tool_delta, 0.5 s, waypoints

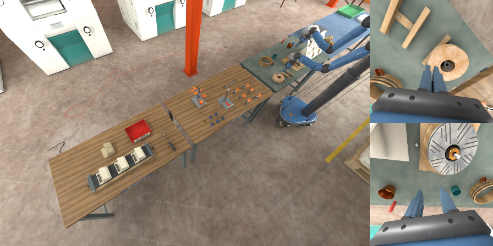R 1515 1255 1933, -21 97 14, -61 -2 -79, 41. L 1254 1329 1533, -11 99 7, -44 1 -90, 8. Base. Camera 1446, 1 87 50, 100 -1 0

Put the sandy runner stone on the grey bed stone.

R445401537506516525500 L491557535497514480501 B500500500
